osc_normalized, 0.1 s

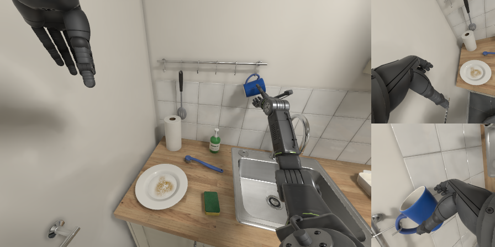R 541 -750 436, 87 -29 40, 16 -61 -78, 81, tips 13 -14 101, 17 92 102, 3 93 104, -11 94 100, -23 92 83. L 410 -39 619, 0 0 -100, -100 0 0, 81, tips 13 10 103, 18 -89 104, 3 -90 105, -11 -90 102, -24 -88 86. Camera 131 -51 662, 74 -45 -50, -52 -85 0

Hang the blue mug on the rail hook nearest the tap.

[-0.107, 0.058, -0.031, 0.000, 0.000, 0.000, -1.00, 0.000, 0.000, 0.000, 0.000, 0.000, 0.000, 0.000, 0.000, 0.000, 0.000, 0.000, 0.000, 0.000, 0.000, 0.000, 0.000, 0.000, 0.000, 0.000, 0.000, 0.000, -1.00, 0.000, 0.000, 0.000, 0.000, 0.000, 0.000, 0.000, 0.000, 0.000, 0.000, 0.000, 0.000, 0.000, 0.000, 0.000]
